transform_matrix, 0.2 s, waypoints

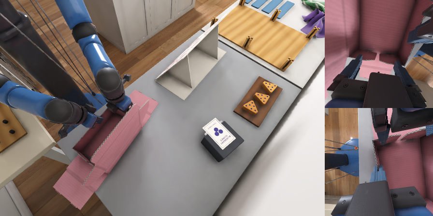R 415 -62 66, -2 34 -94, 100 5 0, 3. L 486 24 84, 2 0 -100, -100 -4 -2, 93. Base. Camera 814 -146 748, -27 38 -89, 81 59 0
right matrix: -0.050 0.999 -0.019 0.415 0.939 0.054 0.339 -0.062 0.339 -0.001 -0.941 0.066; gripper: 0.003
left matrix: 0.044 -0.999 0.019 0.486 -0.999 -0.044 0.000 0.024 0.001 -0.019 -1.000 0.084; gripper: 0.093
base: 0.000 0.000 0.000

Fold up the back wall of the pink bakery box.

right matrix: -0.025 1.000 -0.012 0.417 0.940 0.027 0.339 -0.062 0.339 -0.002 -0.941 0.062; gripper: 0.014
left matrix: 0.044 -0.999 0.001 0.484 -0.999 -0.044 -0.001 0.025 0.001 -0.001 -1.000 0.075; gripper: 0.076
